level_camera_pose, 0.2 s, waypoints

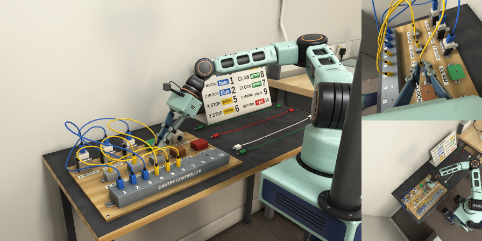R -69 442 905, -51 78 -37, -59 -1 80, 13. Base. Camera 514, 0 37 93, 100 1 0
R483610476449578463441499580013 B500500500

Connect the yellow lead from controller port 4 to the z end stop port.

R483611476449578464441499580000
